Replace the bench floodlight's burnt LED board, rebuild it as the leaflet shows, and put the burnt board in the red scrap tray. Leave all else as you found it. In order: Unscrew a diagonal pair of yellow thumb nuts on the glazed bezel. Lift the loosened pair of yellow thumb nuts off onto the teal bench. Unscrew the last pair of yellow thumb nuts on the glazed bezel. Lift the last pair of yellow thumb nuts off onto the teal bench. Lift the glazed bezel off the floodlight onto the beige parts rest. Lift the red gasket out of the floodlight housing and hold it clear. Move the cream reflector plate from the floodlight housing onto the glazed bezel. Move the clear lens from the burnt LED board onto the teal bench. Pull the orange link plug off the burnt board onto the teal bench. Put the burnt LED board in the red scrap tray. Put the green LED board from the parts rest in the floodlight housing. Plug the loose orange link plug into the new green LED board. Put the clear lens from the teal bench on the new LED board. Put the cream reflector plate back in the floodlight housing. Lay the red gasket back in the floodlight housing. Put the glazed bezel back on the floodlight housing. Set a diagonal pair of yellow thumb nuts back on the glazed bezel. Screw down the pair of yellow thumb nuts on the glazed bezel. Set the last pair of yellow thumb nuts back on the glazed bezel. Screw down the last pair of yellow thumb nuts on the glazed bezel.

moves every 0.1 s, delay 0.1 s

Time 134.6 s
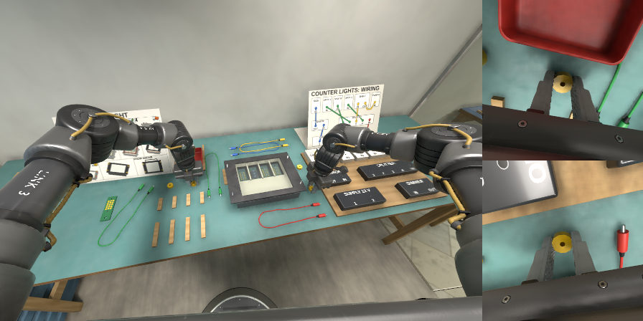C548 R577668359500600500520500402038e612567320 L445668366500600500598500519023e416562325

hold
hold
hold
hold
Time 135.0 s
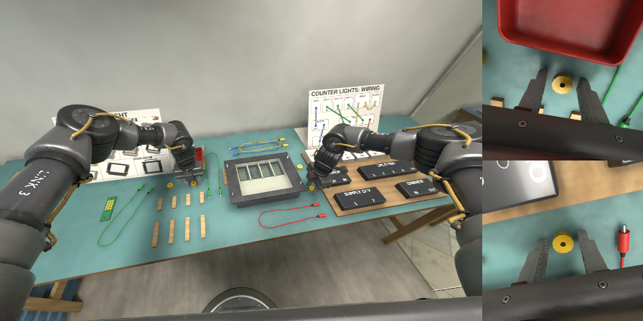C548 R577668359500600500520500402040e612567320 L445668365500600500598500519040e416562325

hold
hold
R500494500 L500494500
R500488500 L500486500
R500484499 L500476500
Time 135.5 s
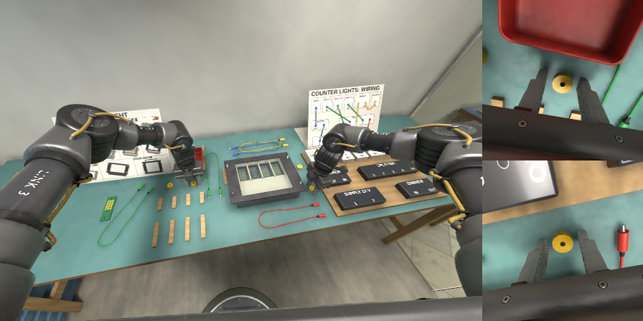C548 R578667359500600499520500402040e612567320 L445667365500600500598500519040e415561324

R500481499 L501467498500499500500
R500476500 L505458499500493500500
R500471501 L511455498500485499508
R498468502 L521464496500472498500
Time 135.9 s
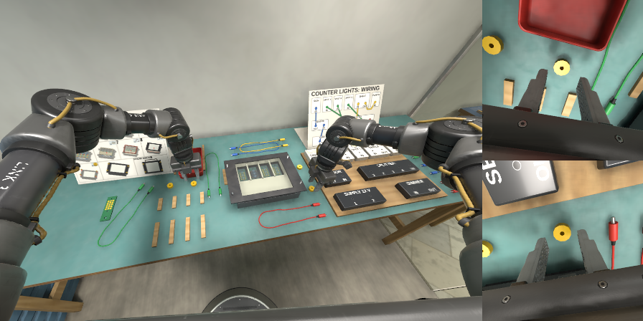C548 R578657359500600500520500402040e615560319 L447651365501600500596499527040e412549324

R496469505500500501508e499477502 L529480494499461497500e505495501
R491473513499500503500e493479507 L534492494498457496500
R486479521499500504500e486485510 L535497494498456495500
R482488526499500505500 L534500495498455495500
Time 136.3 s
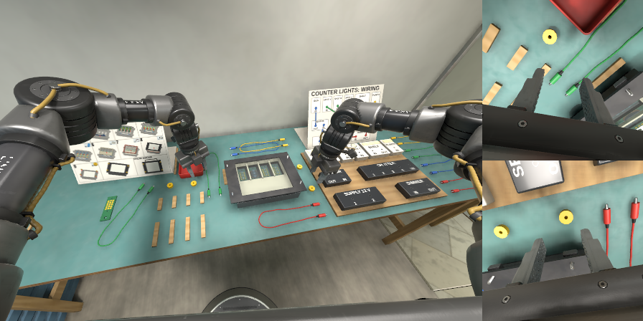C548 R575644363497600499520500402048e612552321 L459642363505600501567496575048e414549325

R481496527499500506500 L532501495497456495500
R482500525499500506500 L533501494496456495500
R486502521499500505500 L531501494496459496500
R491505513 L524505495497469497500
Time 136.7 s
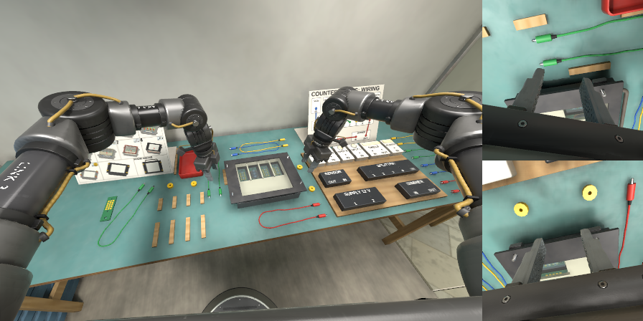C548 R567643374488599497520500402048e602554326 L474643360511599502506497600048e420557325

R495507507500500501500 L516508497498480498500
R498505503 L507506498499490499500
R500502501
L500500500
